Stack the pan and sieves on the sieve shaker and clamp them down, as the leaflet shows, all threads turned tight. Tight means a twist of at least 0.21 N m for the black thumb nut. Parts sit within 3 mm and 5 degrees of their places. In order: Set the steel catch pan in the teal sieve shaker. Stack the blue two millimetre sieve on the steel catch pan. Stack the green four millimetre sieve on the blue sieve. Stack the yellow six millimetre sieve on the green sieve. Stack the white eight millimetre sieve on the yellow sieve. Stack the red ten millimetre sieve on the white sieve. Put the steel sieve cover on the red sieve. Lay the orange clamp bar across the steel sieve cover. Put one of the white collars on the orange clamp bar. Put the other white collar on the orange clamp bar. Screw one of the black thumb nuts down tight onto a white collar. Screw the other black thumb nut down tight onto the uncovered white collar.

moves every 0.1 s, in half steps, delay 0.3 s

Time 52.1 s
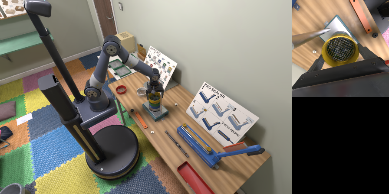C546 R511722463500600500401500486103e451604458

hold
R500500500
hold
R498500500500500500510
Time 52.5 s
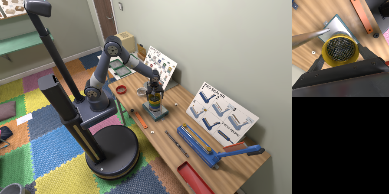C546 R511724463500600500401500486103e452605458

hold
hold
hold
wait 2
R500478500
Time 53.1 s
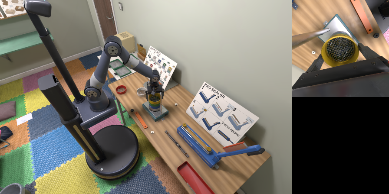C546 R510724463500600500401500486110e452605458

R500456502
R493434511
R486422525
R476426550
R468438573
R462462587
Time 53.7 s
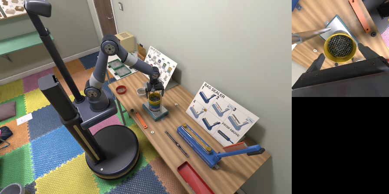C546 R510716464500600500401500486110e447602458

R460484593
R460510595502498500500
R460534589
R463552581
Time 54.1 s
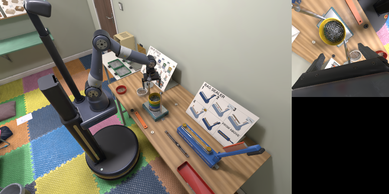C546 R503703481501600500401501486110e435596464

R465566575
R466576565
R467582557
R470586550
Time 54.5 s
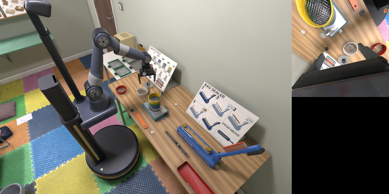C546 R495709498501600500401501485110e436598470

R470590546
R475584538
R477578530
R480564522
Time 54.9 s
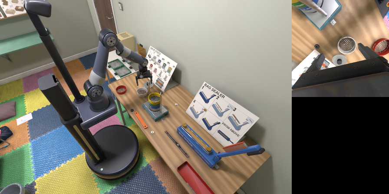C546 R488727511500600500401500485110e443604481

R485546515
R491528509
R495516506
hold
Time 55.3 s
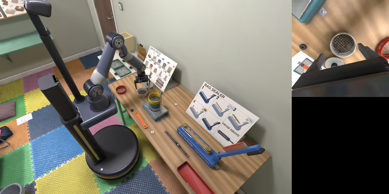C546 R484744518500600500401500485110e449613491

hold
hold
hold
R497512494
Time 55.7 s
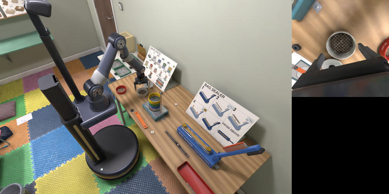C546 R482749520500600501401500485110e451616494

R493526491
R495536494498500500500
R498538498
R500534498
R500522498
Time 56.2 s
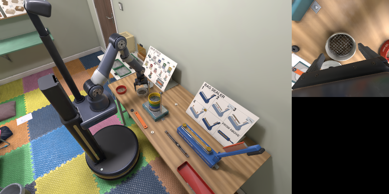C546 R482752519500600501401500485110e453619496

hold
hold
R500498498502500500480
R498500498
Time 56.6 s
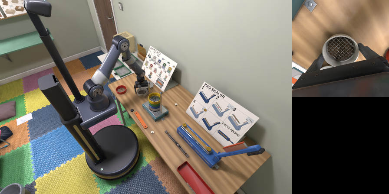C546 R482759519500600500401500485110e456623498

hold
hold
hold
hold
